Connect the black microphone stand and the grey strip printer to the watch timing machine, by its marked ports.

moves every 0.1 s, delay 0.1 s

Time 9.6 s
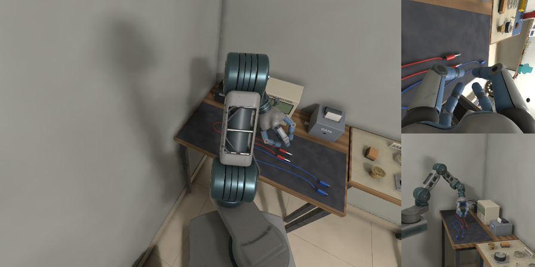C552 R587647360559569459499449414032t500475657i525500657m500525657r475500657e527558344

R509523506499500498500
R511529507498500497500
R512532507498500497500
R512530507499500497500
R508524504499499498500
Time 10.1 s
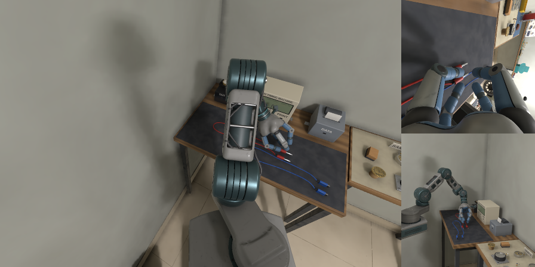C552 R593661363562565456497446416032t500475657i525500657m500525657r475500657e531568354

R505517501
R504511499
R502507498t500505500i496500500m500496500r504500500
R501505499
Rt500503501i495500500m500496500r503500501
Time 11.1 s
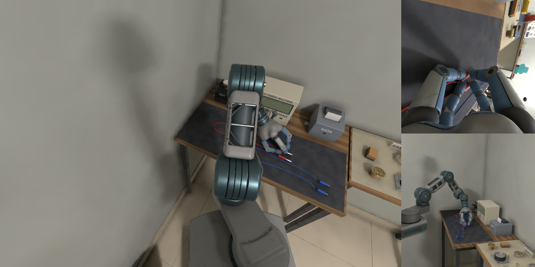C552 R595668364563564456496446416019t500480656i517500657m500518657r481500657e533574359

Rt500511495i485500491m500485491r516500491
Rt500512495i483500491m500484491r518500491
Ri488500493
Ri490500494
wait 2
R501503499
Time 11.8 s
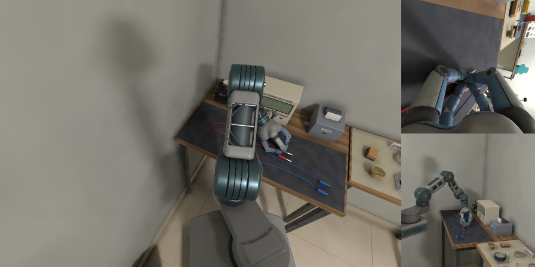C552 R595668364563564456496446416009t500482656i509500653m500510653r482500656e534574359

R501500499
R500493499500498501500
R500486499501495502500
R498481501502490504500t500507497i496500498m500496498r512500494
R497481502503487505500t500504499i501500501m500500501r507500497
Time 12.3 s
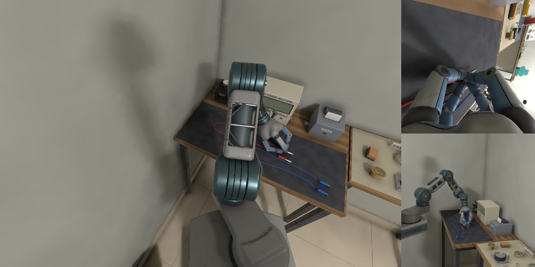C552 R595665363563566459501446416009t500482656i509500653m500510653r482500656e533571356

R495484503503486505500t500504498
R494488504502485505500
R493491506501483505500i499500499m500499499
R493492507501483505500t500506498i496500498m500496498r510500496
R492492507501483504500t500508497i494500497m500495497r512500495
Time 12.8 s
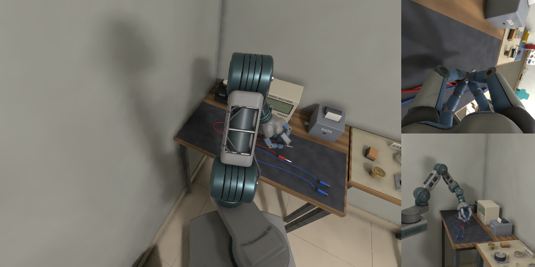C552 R593658366565573480529451418012t500481657i511500655m500512655r481500657e530558343

R492493507501483504500t500509496i493500496m500493496r514500493
R492494508501483503500t500508496i495500497m500495497r512500494
R492494509500483502500t500509496i494500496m500494496r514500493
R492496509500483502500t500510495i492500495m500492495r515500492
R491497510500483501500t500511494i490500494m500490494r517500490
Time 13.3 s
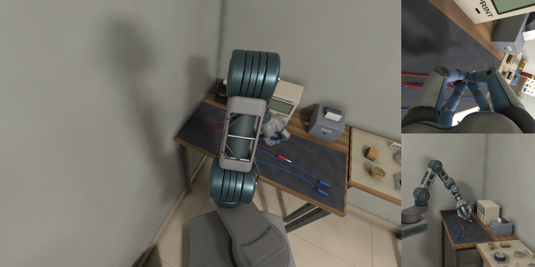C552 R588654371564577501556455431010t500482657i510500654m500511654r482500657e527550332

R492497510500483500500t500509495i493500496m500492496r515500492
R492498510500483500500t500511495i491500495m500491495r517500491
R492499511501483499500t500509496i493500496m500493496r515500493
R493500512501483498500t500508496i495500497m500495497r513500493
R493501512501483498500t500507497i497500498m500496498r511500495e497499493
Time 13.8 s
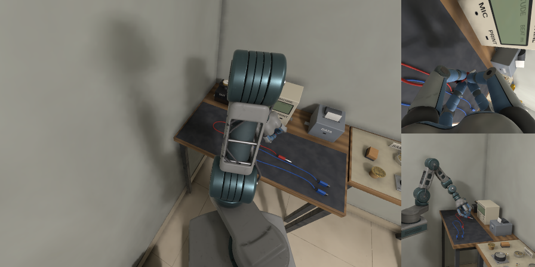C552 R584653377560577522575455452010t500482656i510500653m500510653r482500656e527547325

R494501512502483497500t500506497i498500499m500498499r509500495e497500494
R493501511503483496500t500504498i500500501m500499500r507500497e500500496
R495503512503483496500e503500498
R496504512503483496500t500505498i498500499m500498499r509500496e506501501
R496505512504483496500t500507497i495500497m500496498r511500495e509502503
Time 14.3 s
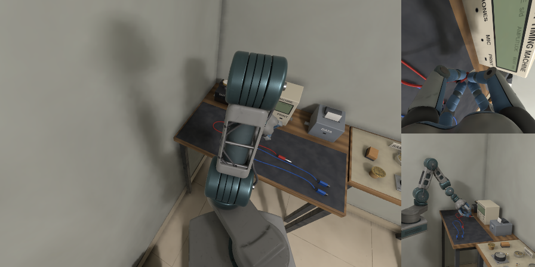C552 R580654384554572543584451476012t500481657i511500655m500512654r481500657e527547323

R498505512505484496500t500508496i494500496m500494496r513500494e513503505
R499506511505485497500t500509496i492500496m500492496r515500493e519505507
R499507512505487497500t500510495i491500495m500491495r516500492e521505510
R500507513504490497500t500512494i490500494m500489494r518500490e519506513
R500506511503494499500i490500494e513506509
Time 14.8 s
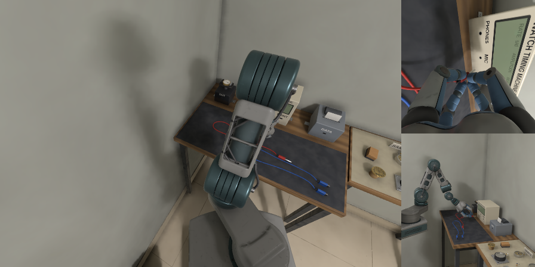C552 R579657392544564563584446496010t500481656i510500653m500510654r482500657e534549326

R500504508502497500500t500509496i493500496m500493496r515500492
R500502503t500505498i499500499m500498499r509500496
Rt500504499i501500500m500501500r507500497
hold
Rt500505498i499500500m500499500
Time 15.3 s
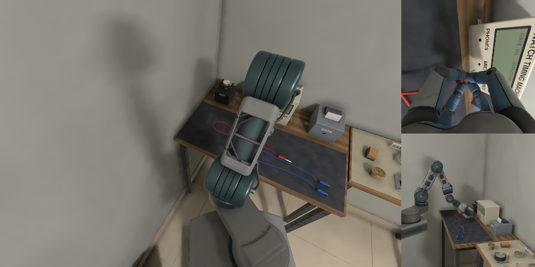C552 R579659395542562567583445499011t500481657i511500654m500511654r482500657e538551329

R501500501t500506497i497500498m500497498r509500495
R502500504t500508496i494500497m500494497r512500494
R502501507499500500500m500493497r513500494
R503501511498500500500t500508496i494500497m500494497r513500494
R504501514498500501500
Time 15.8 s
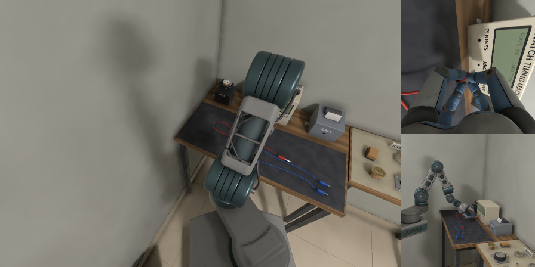C552 R579659397542562567583445500010t500481657i510500653m500511654r482500657e538552330

R505501514e499506503
R506500512e501506504
R505499510t500509496i493500496m500493496r514500493
R506500509t500508497i495500497m500495497r513500494
R504500508
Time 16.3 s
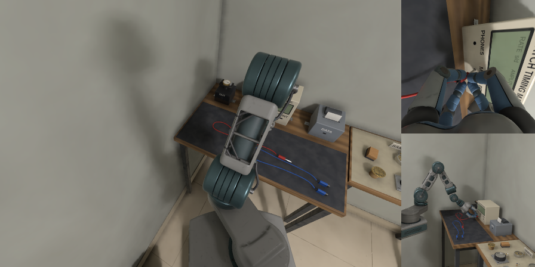C552 R582659404541564565584445501010t500482656i510500653m500511654r482500657e539553332

R503499506
hold
Rt500510495i492500496m500492496r516500492
R501500502t500512494i489500494m500489494r519500490
Rt500514493i486500492m500486492r522500488
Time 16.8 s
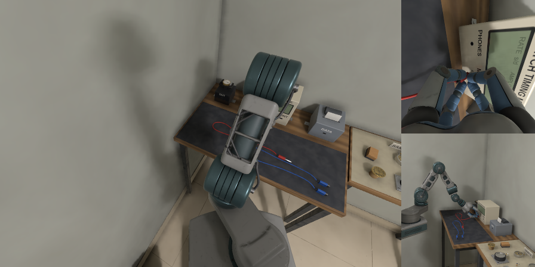C552 R583659406541564565584446501010t500482657i510500653m500510654r482500657e539554333

Rt500519489i480500486m500479486r529500482
R502500504t500529480i467500471m500466471r542500466
R504500506t500533475i462500462m500461462r547500456
R505499508
R505499508i462500463r544500458
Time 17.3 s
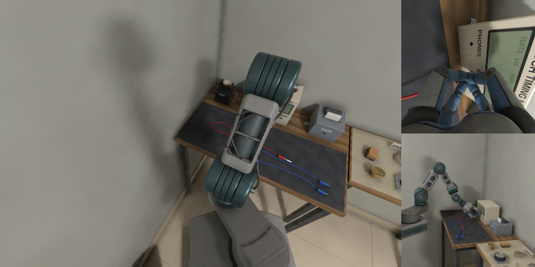C552 R584659407541564565584446501005t500484655i508500652m500508653r486500655e540554334

R506499510
R506498511
R507498513
R508498515
R508500514
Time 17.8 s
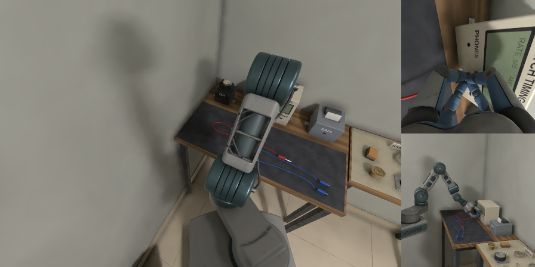C552 R585659409540565564584446502005t500484655i507500652m500508653r486500655e540555335

R507499512
R506499510
hold
hold
R503499505
R501499501
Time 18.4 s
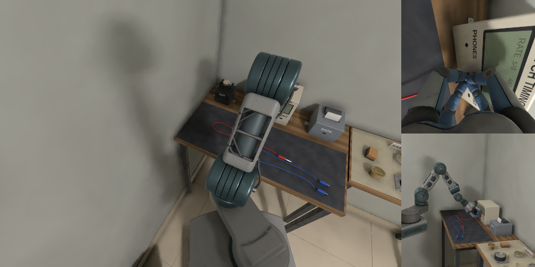C551 R586659411540565564584446502005t500484655i507500652m500508653r486500655e541555336

R500499499
R500499499t500531477i463500464m500462463r544500459
R500499499t500523485i473500477m500472476r534500472
R499499499t500505497i496500497m500495496r511500493
Rt500492502i515500505m500514504r491500502
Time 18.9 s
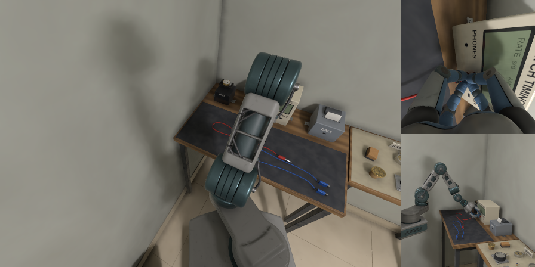C552 R585659410541564565584446501006t500484655i508500652m500509653r486500655e540555335

Rt500490503i517500506m500516505r488500503
Rt500489503r486500503
Rt500491503i510500503r488500503
Rt500498501i509500502m500506502r495500501
R502500501t500501500i509500502m500506502r501500500
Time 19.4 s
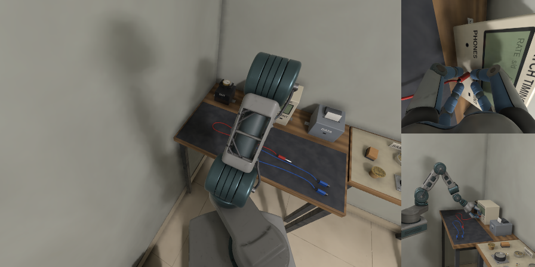C552 R585659409541564565584445501031t500472658i520500656m500522656r472500658e540555335

R502499501t500503499i510500502m500506501
R501498500i510500503m500507501
R500497499m500507502
R499495498i509500504r501500500
R496490494i508500503
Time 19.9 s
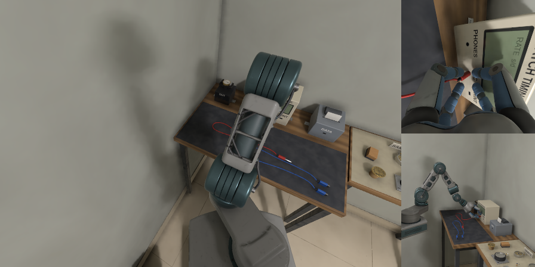C552 R585658408541564565584445501034t500474657i525500657m500527657r474500658e540555335

R494485489500501500500m500500501
R493482484498504501500i501500501m500497500
R493482482497507502500i496500499m500496499
R495486482496510503500i494500499
R497490484495514504500i495500498
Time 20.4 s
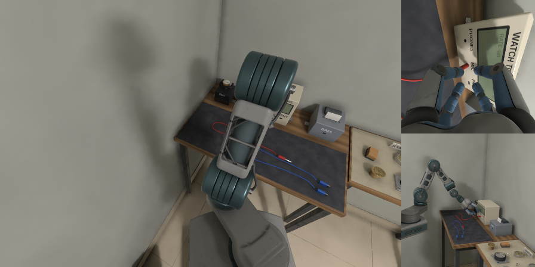C552 R581650401544566561585447496033t500474657i529500659m500527658r475500658e533549326

R498492484494516505500i497500499
R499494483494517505500
R500494482495518505500
R500495482496518504500
R499496481497518504500
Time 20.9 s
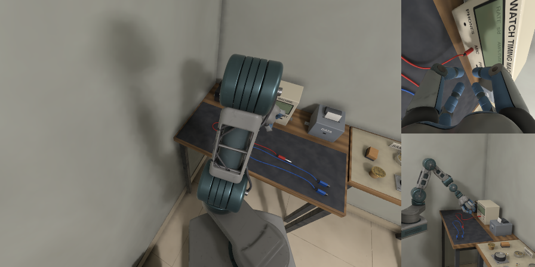C552 R581647391553575539585454475033t500474657i526500658m500526658r475500658e524547320

R500497481498518504500
R501498481498517503500
R501499480498517502500
R501500480499518502500
R501501480499518501500
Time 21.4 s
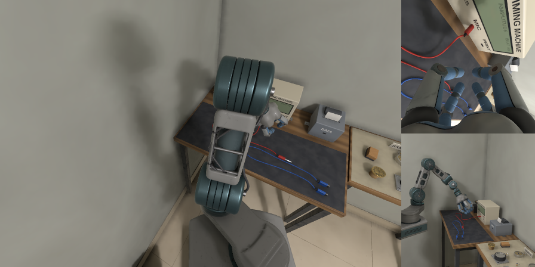C552 R581645379557580519575457450033t500474657i526500658m500526658r475500658e521548320

R501502480499517501500
R501502481500517500500
R502502481500518499500
R502503481499518498500
R501504481499518498500
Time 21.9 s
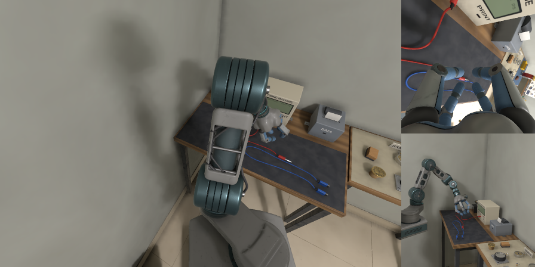C552 R582646368560580499555458428033t500474657i526500658m500526658r475500658e520549322

R501504482500517497500
R502505483499517496500
R502506483498517496500
R502506484498518496500
R501507484498518495500
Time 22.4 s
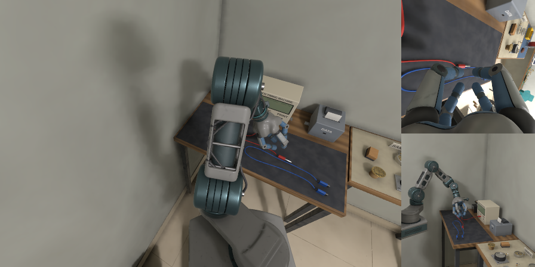C552 R583649358561576477526454415033t500474657i526500658m500526658r475500658e520553329

R501507485498516494500
R501507487497514495500
R501506489497511496500
R501504493498507498500
R500502496
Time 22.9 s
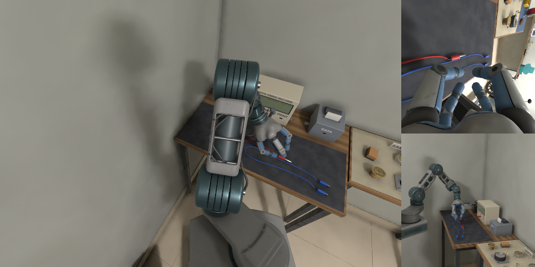C552 R583652350559569459500449414033t500474657i526500658m500526658r475500658e521559338

hold
hold
hold
R501504507500501499500
R502509514499501498500
R504514521498501498500
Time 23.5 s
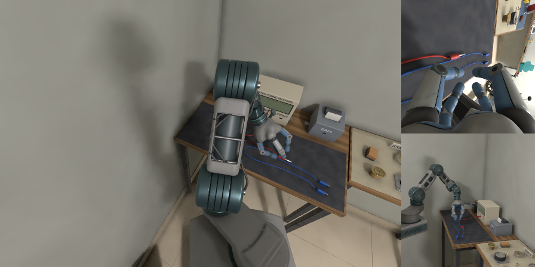C552 R583653351559569458498449414033t500474657i526500658m500526658r475500658e522561341

R504517524498502498500
R504519525498502497500
R504520523498502497500
R503518516
R503515509500500499500
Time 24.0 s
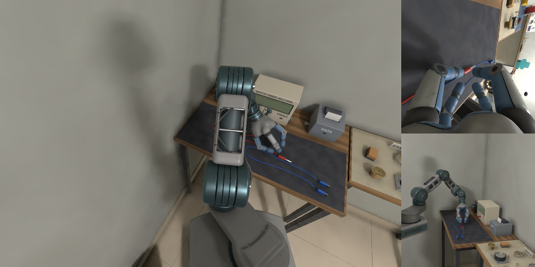C552 R585662363560564452492446416033t500474657i526500658m500526658r475500658e525574355

R503510502
R502507497
R501503491
R500501486
R502501484
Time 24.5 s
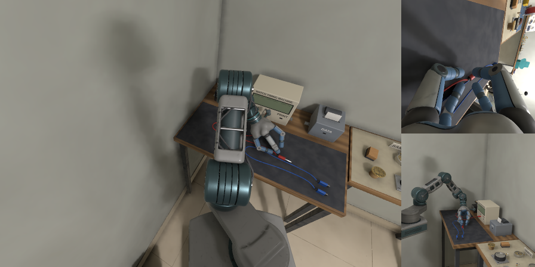C552 R586667364561564452492446416031t500476657i526500658m500526658r476500657e526578357

R504501485
R508501486t500498501r497500501
R510501488
R511501492
R511502495t500503501i495500500m500494500r503500501
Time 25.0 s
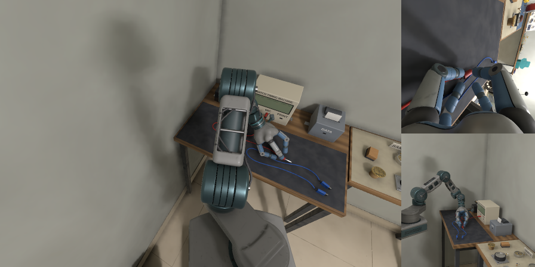C552 R589667356561564453492446416031t500476657i526500658m500526658r476500657e527574354

R507503497
R503503499t500504501i495500500r504500501
R501503499t500499500i495500500m500494500r499500500
R501504499t500501499i498500499m500498499r501500499
R501505499t500506497i491500496m500491496r509500496
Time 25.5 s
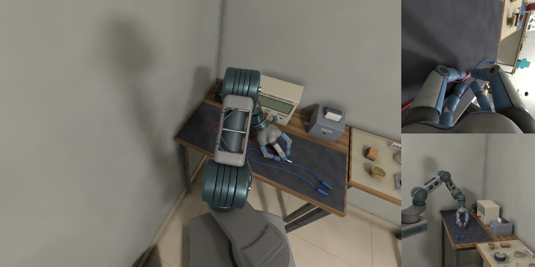C552 R592668355561564453492446416021t500480658i520500658m500520658r480500657e529574354

Rt500511496i485500492m500485492r516500493
Rt500513494i482500490m500482490r520500490
R501504500i487500493r519500491
Rm500490495
Ri491500495m500491495
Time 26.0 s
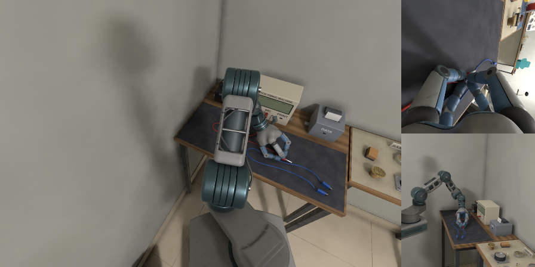C552 R592668355560564453492446416008t500482656i510500653m500509653r482500656e529575354

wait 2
R501501500
R501498500
R500491500501497501500
R498484501502494502500t500509496i493500496m500494496r516500492
R493480504503490504500t500505498i499500499m500499499r510500495
R489481507503487505500t500504498i501500500m500501500r508500496
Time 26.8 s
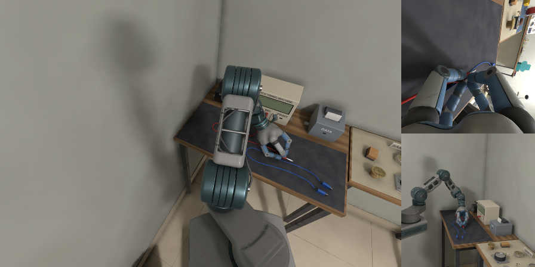C552 R591665355561566456496447415008t500482656i510500653m500509653r482500657e528570351

R484485511504485505500
R481489515504484505500t500505498
R478491518503483505500i499500500
R476492519502483505500t500506498i497500499m500497499r511500495
R474493521502482504500i498500499m500498499r510500496
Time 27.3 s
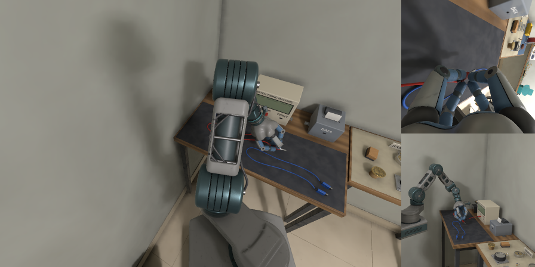C552 R583657363564574479525453415011t500481657i512500654m500511654r481500657e520559338

R472493523502482504500
R471494525502482503500t500505498i499500500m500499500r509500496
R471495526502482502500i498500499m500498499r510500495
R469496527501482502500i499500500m500499500r509500496
R469497528501482501500
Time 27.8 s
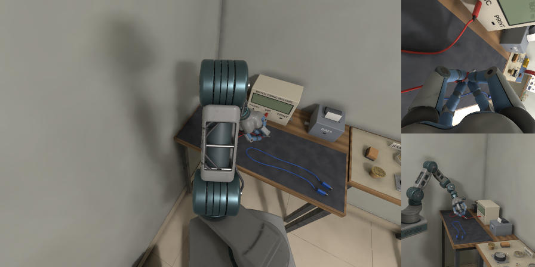C552 R568654376563578503555458427011t500481657i512500654m500511654r481500657e512554329

R469498529501482501500
R469498529501482500500
R469499529502482499500
R470500529503482498500
R471501529503482498500
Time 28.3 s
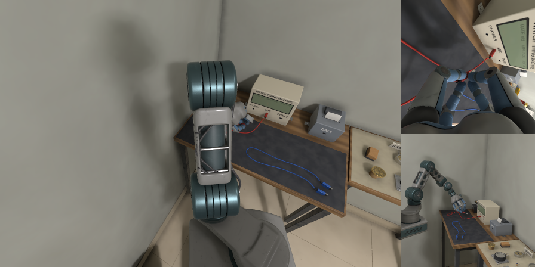C552 R551653392558578525576460449011t500481657i512500654m500511654r481500657e506554328

R471502529503482498500
R474503528504483497500i498500499m500498499r510500496
R476503527504483497500i499500499m500499499r509500496
R478504526505483497500t500506497i497500498m500497498r511500495
R481505525506483496500t500508496i495500497m500495497r513500493
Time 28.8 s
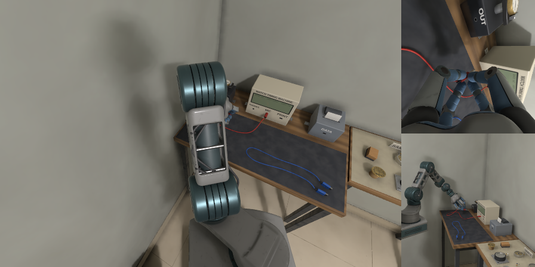C552 R536654408550573547587457474011t500481657i512500654m500511654r481500657e502556330

R483506523506483496500t500509496i493500497m500493497r515500493
R485506523506484497500t500510495i492500495m500492495r517500491
R487507522506487498500t500511495i491500495m500491495r519500491
R490507521505491498500t500511494i490500494m500490494r519500490
R492505516503495499500
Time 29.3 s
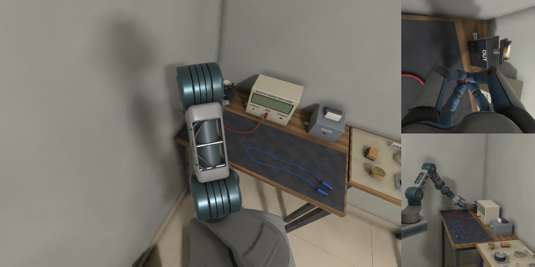C552 R526657422538564567588453494008t500482656i510500653m500509653r481500657e501560335

R495503510t500507497i496500498m500496498r513500493
R498501505500499500500t500505498i498500499m500498499r511500494
Rt500503499i501500501m500501501r509500496
hold
hold
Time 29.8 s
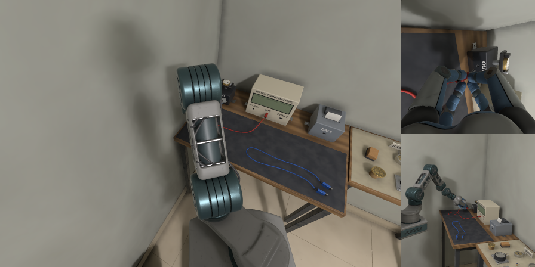C552 R524658427535562570588452498009t500482656i512500654m500510654r481500657e500562339

R502501504t500507497i495500497m500495497r513500494
R503502508499499501500t500508496i494500496m500494496r514500493
R504502511r515500493
R505501512
R505500512499500500500
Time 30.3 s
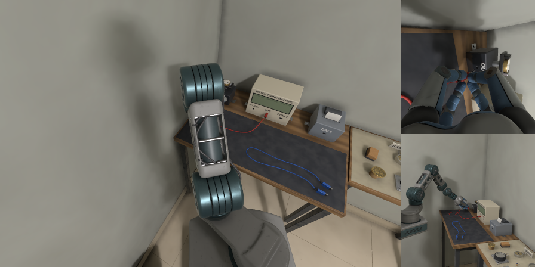C552 R525659430534563570588453499008t500483656i511500653m500510653r481500657e502563341

R506500511
R505500509
R504500507
hold
Rt500508496i494500497m500494497r516500492
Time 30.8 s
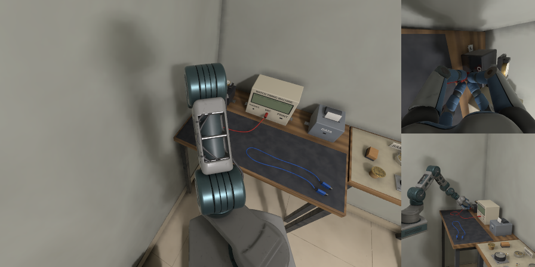C552 R527659435534564569588453499008t500483656i511500653m500510653r481500657e505565344

Rt500510495i491500495m500491495r519500490
R501500501t500512494i488500493m500488493r522500488
Rt500517491i481500488m500482488r529500482
R502500503t500527482i468500474m500469474r542500467
R503500505t500532475i461500463m500462463r549500455
